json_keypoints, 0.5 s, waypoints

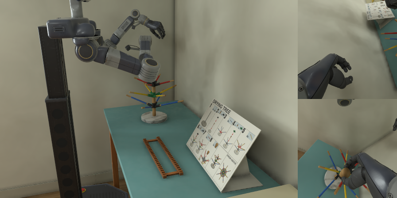R 388 130 345, -1 0 -100, 11 99 0, 26, tips 14 25 124, 23 66 125, 6 66 125, -10 43 56, -22 42 51. L 565 411 534, 56 16 -81, -53 82 -20, 18, tips 15 -30 124, 24 -64 126, 6 -64 125, -10 -40 66, -21 -39 60. Base. Camera 158 -1484 718, 15 94 -32, 99 -17 -3
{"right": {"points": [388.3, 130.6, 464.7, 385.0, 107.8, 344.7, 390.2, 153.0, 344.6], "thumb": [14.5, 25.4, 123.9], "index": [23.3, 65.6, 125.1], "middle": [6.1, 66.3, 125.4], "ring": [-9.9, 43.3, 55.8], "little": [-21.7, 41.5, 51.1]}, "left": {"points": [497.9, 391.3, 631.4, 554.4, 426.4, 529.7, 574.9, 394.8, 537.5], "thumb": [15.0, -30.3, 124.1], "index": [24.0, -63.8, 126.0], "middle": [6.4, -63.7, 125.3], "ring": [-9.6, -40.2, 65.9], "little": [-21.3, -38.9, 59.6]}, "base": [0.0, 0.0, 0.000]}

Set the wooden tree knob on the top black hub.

{"right": {"points": [459.5, 188.0, 462.8, 455.3, 173.9, 342.7, 463.2, 203.5, 342.9], "thumb": [15.2, 38.4, 120.9], "index": [22.5, 59.8, 123.5], "middle": [5.9, 59.7, 123.3], "ring": [-10.0, 43.5, 55.5], "little": [-21.0, 40.8, 51.6]}, "left": {"points": [498.0, 391.6, 631.2, 554.5, 426.8, 529.5, 575.2, 394.9, 537.3], "thumb": [14.9, -30.3, 124.1], "index": [24.0, -64.6, 125.9], "middle": [6.4, -63.6, 125.3], "ring": [-9.7, -40.0, 65.4], "little": [-20.8, -39.4, 59.8]}, "base": [0.1, 0.0, 0.000]}
